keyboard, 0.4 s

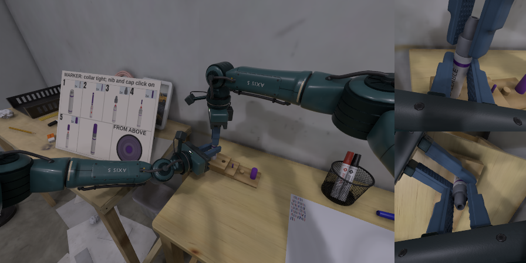R 60 328 450, -1 100 -1, -1 1 100, 19. L 61 366 451, 77 10 63, 63 0 -78, 18. Base. Camera 440, 0 55 83, 100 0 0

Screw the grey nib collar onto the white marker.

R> e47 l1 x19 L> x18
